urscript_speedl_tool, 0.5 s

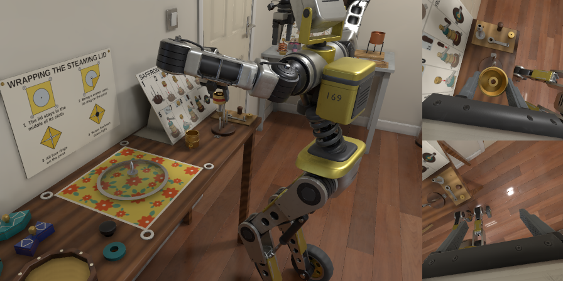R 320 310 1522, 0 100 0, 64 0 77, 110. L 39 471 1232, 21 87 44, 90 0 -44, 53. Base. Camera 645, 1 48 88, 100 -1 0

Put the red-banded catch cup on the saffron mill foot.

speedl(in_tool([0.000, 0.000, 0.000, 0.00, 0.00, 0.00]), a=5) # right
rq_move(0) # right
speedl(in_tool([0.065, 0.000, 0.055, 0.01, 0.01, -0.01]), a=5) # left
rq_move(156) # left
set_base([0.000, 0.000, 0.000])
